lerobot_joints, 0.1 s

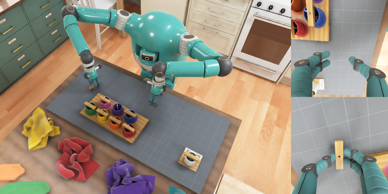R joints 122 73 -107 115 102 -67 -18, 448 -212 45, 0 0 -100, 18 98 0, 14, tips 0 -16 146, 12 15 147, -12 15 147. L joints 122 82 -85 116 111 -90 59, 428 233 171, 0 1 -100, -100 1 0, 45, tips 0 31 146, 12 -31 147, -12 -30 147. Torso joints 433. Base. Camera 1129 570 1207, -52 -31 -79, -51 86 1
{"right_j1.pos": 122.4, "right_j2.pos": 72.6, "right_j3.pos": -107.4, "right_j4.pos": 115.3, "right_j5.pos": 102.1, "right_j6.pos": -66.9, "right_j7.pos": -17.9, "right_grip.pos": 11, "right_thumb_x.pos": 0.0, "right_thumb_y.pos": -16.4, "right_thumb_z.pos": 146.1, "right_index_x.pos": 11.5, "right_index_y.pos": 15.4, "right_index_z.pos": 146.7, "right_middle_x.pos": -11.5, "right_middle_y.pos": 14.7, "right_middle_z.pos": 147.3, "left_j1.pos": 122.2, "left_j2.pos": 81.8, "left_j3.pos": -84.9, "left_j4.pos": 115.8, "left_j5.pos": 111.2, "left_j6.pos": -89.5, "left_j7.pos": 59.2, "left_grip.pos": 36, "left_thumb_x.pos": 0.0, "left_thumb_y.pos": 31.4, "left_thumb_z.pos": 145.9, "left_index_x.pos": 11.5, "left_index_y.pos": -30.9, "left_index_z.pos": 147.0, "left_middle_x.pos": -11.5, "left_middle_y.pos": -30.4, "left_middle_z.pos": 146.6, "t1.pos": 433.3, "forward.pos": 0.0, "left.pos": 0.0, "turn_left.pos": 0.0}

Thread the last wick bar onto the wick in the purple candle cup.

{"right_j1.pos": 127.3, "right_j2.pos": 71.4, "right_j3.pos": -107.8, "right_j4.pos": 114.6, "right_j5.pos": 105.4, "right_j6.pos": -68.7, "right_j7.pos": -9.0, "right_grip.pos": 0, "right_thumb_x.pos": 0.0, "right_thumb_y.pos": -6.0, "right_thumb_z.pos": 142.4, "right_index_x.pos": 11.5, "right_index_y.pos": 8.9, "right_index_z.pos": 144.8, "right_middle_x.pos": -11.5, "right_middle_y.pos": 8.0, "right_middle_z.pos": 144.6, "left_j1.pos": 122.4, "left_j2.pos": 81.8, "left_j3.pos": -84.8, "left_j4.pos": 115.7, "left_j5.pos": 111.3, "left_j6.pos": -89.7, "left_j7.pos": 59.1, "left_grip.pos": 36, "left_thumb_x.pos": 0.0, "left_thumb_y.pos": 31.5, "left_thumb_z.pos": 145.9, "left_index_x.pos": 11.5, "left_index_y.pos": -31.1, "left_index_z.pos": 147.0, "left_middle_x.pos": -11.5, "left_middle_y.pos": -30.9, "left_middle_z.pos": 146.5, "t1.pos": 432.2, "forward.pos": -0.1, "left.pos": 0.0, "turn_left.pos": 0.0}
